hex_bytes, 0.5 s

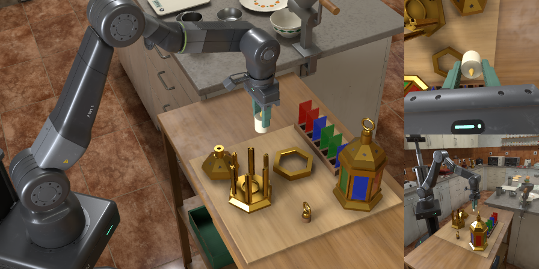R 81 1008 1169, 0 100 0, -42 0 91, 37. Base. Camera 1976, -5 67 74, 100 8 0

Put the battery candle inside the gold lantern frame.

B5B40758080B80385DAE4800800800
